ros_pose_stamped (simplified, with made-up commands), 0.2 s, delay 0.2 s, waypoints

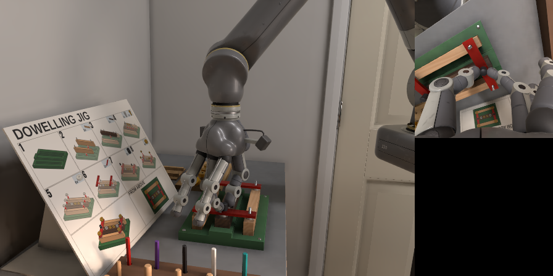R 565 -1 946, 0 3 -100, 80 59 2, 13, tips 0 -20 175, 30 110 168, 0 16 178, -30 110 168. Base. Camera 743 673 1243, -20 -95 -23, -98 20 2
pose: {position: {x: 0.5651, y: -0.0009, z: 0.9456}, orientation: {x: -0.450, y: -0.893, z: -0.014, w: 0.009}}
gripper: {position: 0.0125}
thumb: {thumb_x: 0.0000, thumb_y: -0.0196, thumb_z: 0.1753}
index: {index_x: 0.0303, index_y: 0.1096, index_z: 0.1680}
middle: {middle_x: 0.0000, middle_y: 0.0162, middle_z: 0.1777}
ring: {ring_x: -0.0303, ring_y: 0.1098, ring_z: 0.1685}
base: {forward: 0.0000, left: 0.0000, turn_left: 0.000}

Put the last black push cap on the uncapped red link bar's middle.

pose: {position: {x: 0.5658, y: -0.0010, z: 0.9458}, orientation: {x: -0.450, y: -0.893, z: -0.014, w: 0.009}}
gripper: {position: 0.0181}
thumb: {thumb_x: 0.0000, thumb_y: -0.0231, thumb_z: 0.1754}
index: {index_x: 0.0303, index_y: 0.1097, index_z: 0.1679}
middle: {middle_x: 0.0000, middle_y: 0.0195, middle_z: 0.1780}
ring: {ring_x: -0.0303, ring_y: 0.1097, ring_z: 0.1686}
base: {forward: 0.0002, left: 0.0000, turn_left: 0.000}
